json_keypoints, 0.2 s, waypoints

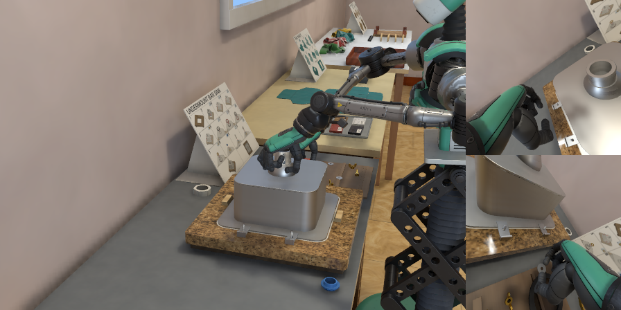R 436 -15 838, -1 0 -100, 73 69 -1, 8, tips 18 31 106, 18 62 108, 6 45 63, -10 43 56, -22 42 51. L 419 412 990, 0 0 -100, -100 -9 0, 13, tips 17 -27 106, 17 -67 107, 7 -43 74, -9 -40 66, -21 -39 60. Base. Camera 144 1618 1513, 29 -89 -36, -95 -31 0
{"right": {"points": [437.5, -14.8, 957.9, 426.2, -24.0, 838.0, 446.2, -5.1, 837.8], "thumb": [17.6, 30.9, 106.4], "index": [17.8, 62.2, 107.9], "middle": [6.3, 44.6, 62.7], "ring": [-10.1, 43.1, 55.8], "little": [-21.8, 41.5, 51.2]}, "left": {"points": [418.6, 412.1, 1110.2, 402.7, 410.6, 990.1, 435.6, 413.5, 990.3], "thumb": [17.5, -27.2, 106.4], "index": [17.2, -67.3, 107.3], "middle": [6.6, -43.1, 74.4], "ring": [-9.5, -40.2, 66.0], "little": [-20.9, -38.7, 59.8]}, "base": [0.0, 0.0, 0.000]}

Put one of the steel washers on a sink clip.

{"right": {"points": [468.1, 29.9, 967.9, 459.5, 25.2, 847.9, 476.9, 35.0, 847.9], "thumb": [17.8, 37.5, 103.1], "index": [19.0, 55.1, 104.1], "middle": [6.4, 44.7, 62.6], "ring": [-10.2, 43.4, 55.6], "little": [-21.4, 41.5, 51.3]}, "left": {"points": [418.4, 412.2, 1110.4, 402.6, 410.6, 990.3, 435.5, 413.5, 990.5], "thumb": [17.4, -26.7, 107.1], "index": [17.1, -67.3, 107.2], "middle": [6.6, -43.3, 73.9], "ring": [-9.5, -40.3, 66.0], "little": [-20.6, -38.6, 59.8]}}
